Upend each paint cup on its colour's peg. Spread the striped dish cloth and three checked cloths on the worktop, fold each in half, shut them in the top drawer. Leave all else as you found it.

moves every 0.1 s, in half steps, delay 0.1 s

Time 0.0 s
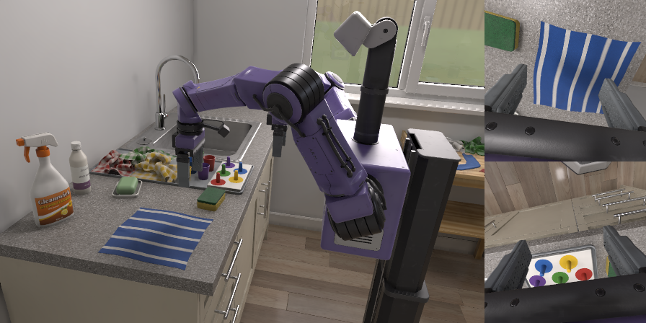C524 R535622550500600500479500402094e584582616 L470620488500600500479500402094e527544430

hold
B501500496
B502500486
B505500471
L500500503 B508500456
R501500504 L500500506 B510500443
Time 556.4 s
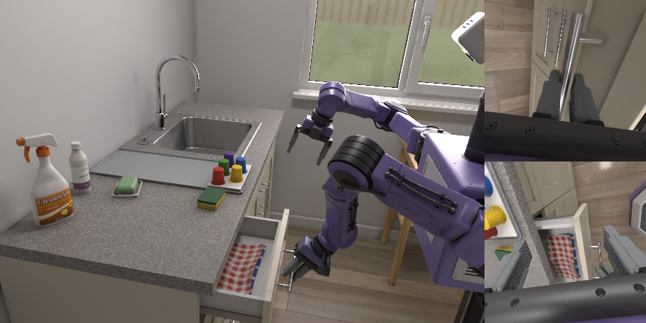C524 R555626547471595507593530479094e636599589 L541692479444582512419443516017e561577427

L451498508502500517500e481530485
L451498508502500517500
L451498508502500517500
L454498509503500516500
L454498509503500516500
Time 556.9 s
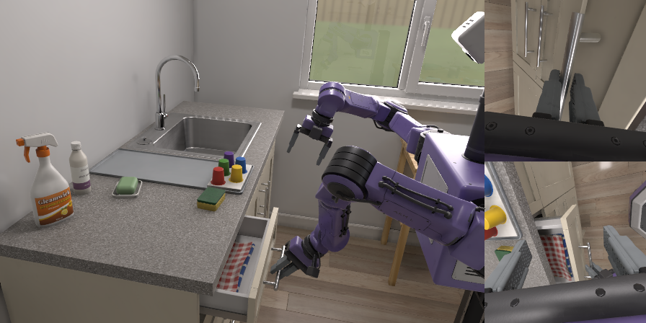C524 R555626547471595507593530480094e637599589 L531692481435575513427434515017e558582426

L454498509503500516500
L454498509503500516500
L456496507503500516500e496518501
L457496509502500514500e489524491
L458496507502500511500e485528484
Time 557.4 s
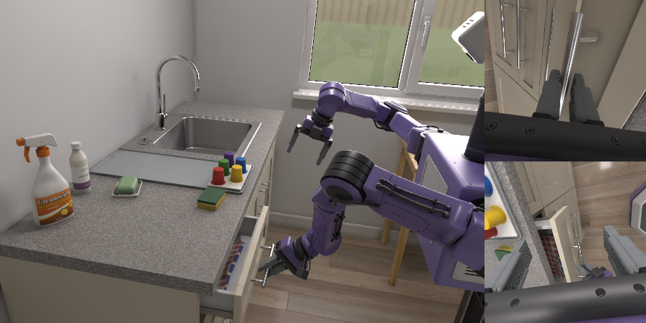C524 R555626547471595507593530479094e637599589 L522692483427567515434426513017e558585427

L461496508502500511500e487524482
L463496506501500510500e491524490
L463496506501500510500e496518498
L463498506501500510500
L463498506502500509500
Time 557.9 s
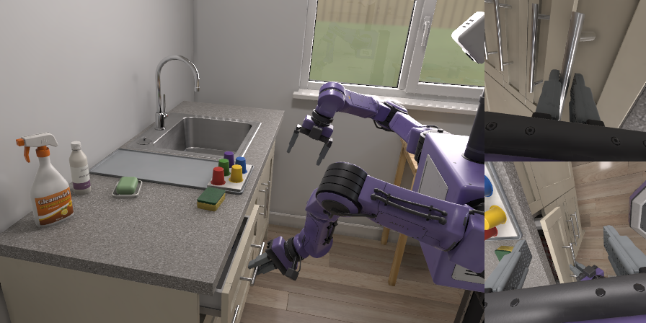C524 R555626547471595507593530479094e637599589 L514691484423561515440421512017e556590425

L463496506502500509500
L464496505502500509500
L466496506501500507500
L467496505501500507500
L471496504501500507500
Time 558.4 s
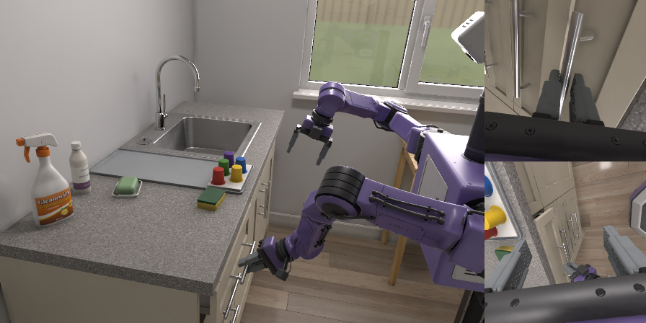C524 R555626547471595507593530479094e637599589 L507691486419557516444418511017e556593426

L474496504501500507500
L479498503501500507500
L483498502
L490498501501500504500
hold
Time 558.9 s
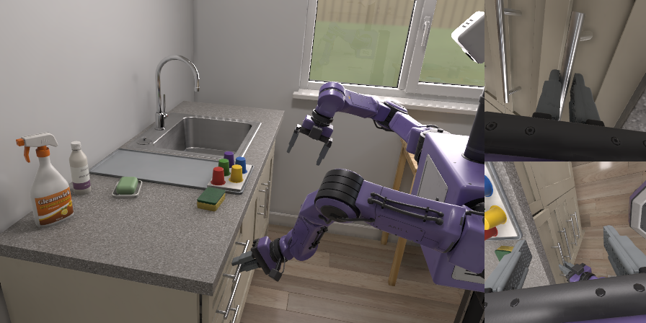C524 R555626547471595507593530479094e637599589 L502691487417553517448415510017e556595427

hold
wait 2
L496498498
L493498501
L490498501
L490498501
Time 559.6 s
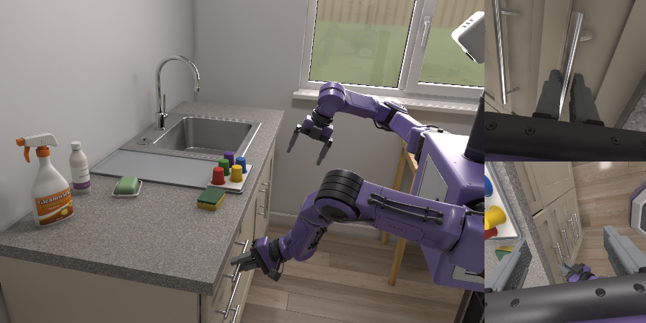C524 R555626547471595507593530479094e637599589 L502691487417552517449415510017e556595427

L490498501
L492498499
L493498501
L493498501
L494500502
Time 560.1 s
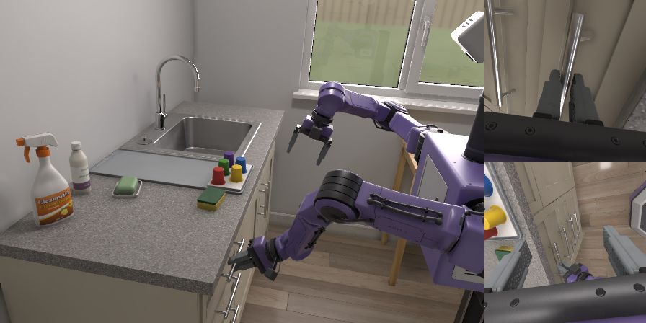C524 R555626547471595507593530480094e637599589 L499691487416552517449415510016e556596427

L493502501
L491502502
L491500502
L491500502
L493500501
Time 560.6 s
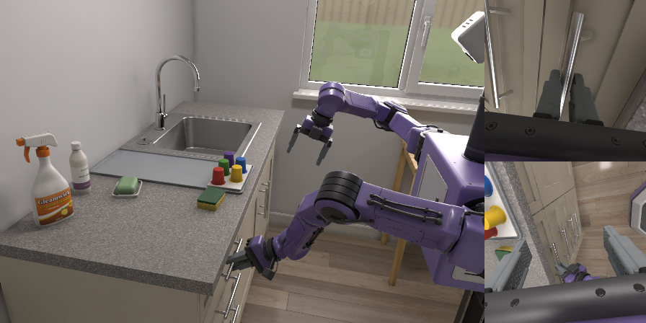C524 R555626547471595507593530480094e637599589 L498691488416552517449415510016e556596427

L493500501
L490500501
L489498502
L487498501
L486496502
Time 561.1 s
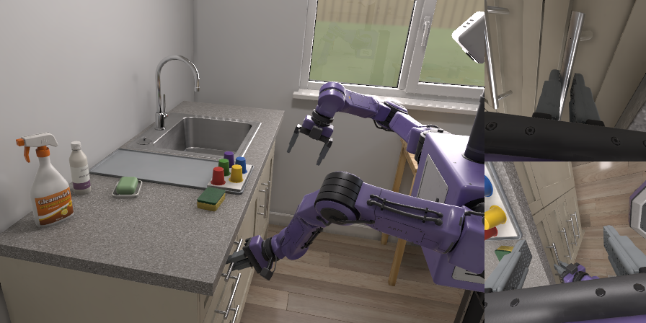C524 R555626547471595507593530479094e637599589 L497691488417553517448415510017e556597427

L486496502e496508493
L483496502e498506494
L500498500500500500500e500498500
L501496499e504490507
Le501496504
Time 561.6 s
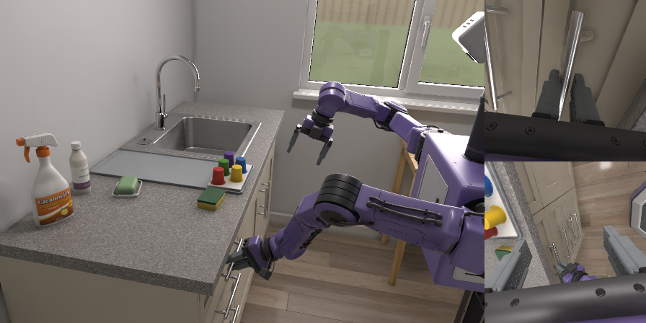C524 R555626547471595507593530480094e637599589 L496692488417553517448415510017e556598427

hold
hold
hold
L504492499500500503505
L510488496500500503507
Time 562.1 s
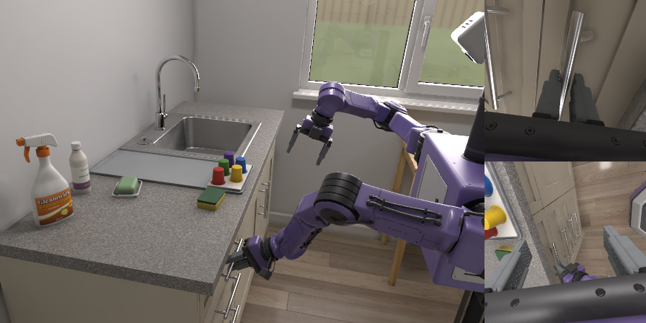C524 R555626547471595507593530479094e636599589 L496691488417553517448415510017e556597427

L517484495
L524486494
L527484495
L532480493
L536478492
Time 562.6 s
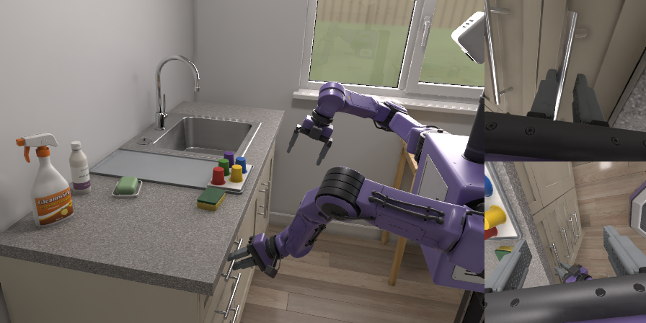C524 R555626547471595507593530480094e636599589 L500688487416552517449415510024e556594427

L537474491500500500540
L542470484500500500540
L545464476499500499540
L552458465500500497530
L556452455
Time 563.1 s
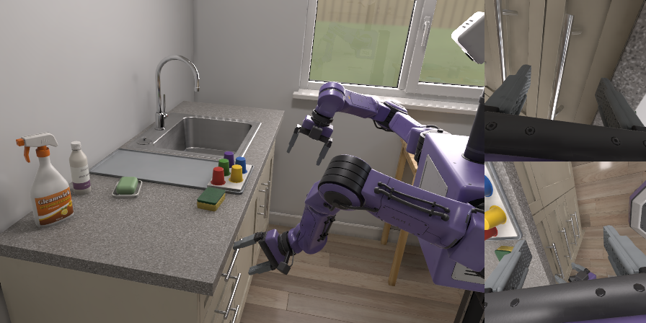C524 R555626547471595507593530479094e637599589 L509682484417553517448415511094e557587425

L561448446499500496500
L563444441e508432455
L562444440499500496500
L559446440499500496500
L553450442
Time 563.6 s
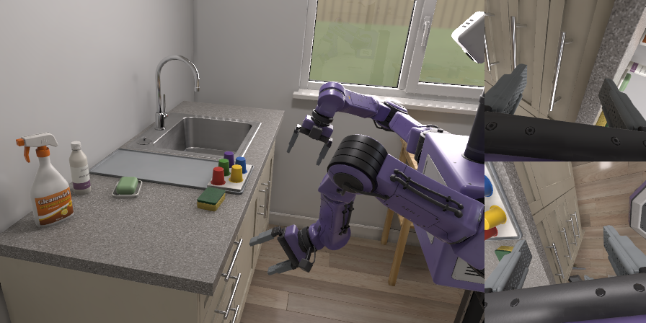C524 R555626547471595507593530479094e637599589 L521671473418555517446416511094e558573417

L550454448499500496500
L541460456
L533468465
L520480477499500499500
L511490488
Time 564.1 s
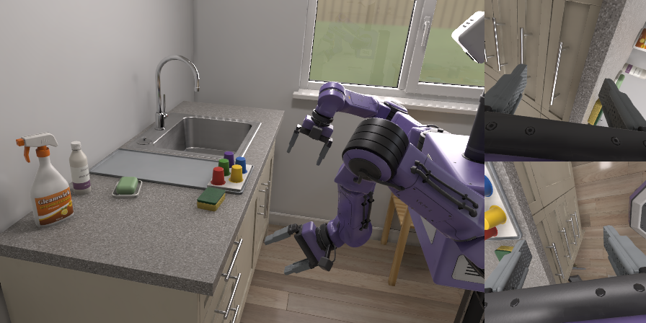C524 R555626547471595507593530479094e637599589 L530663463420557517444418512094e562562409

hold
hold
hold
hold
hold
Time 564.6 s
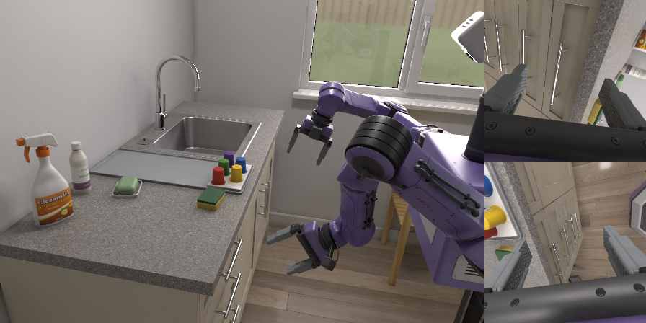C524 R555626547471595507593530479094e637599589 L531662462420557517444418512094e563560408

hold
hold
hold
hold
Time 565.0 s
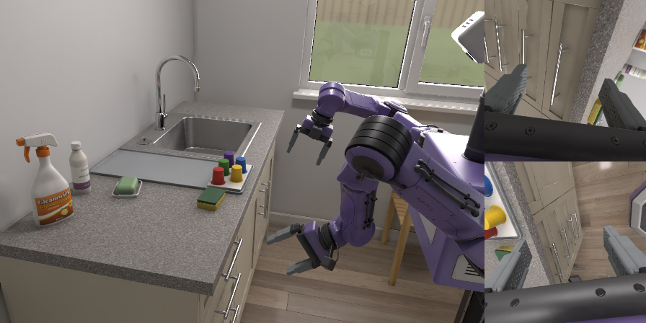C524 R555626547471595507593530480094e637599589 L531662462420557517444418512094e563560408

hold
hold
hold
hold
L500500500
done
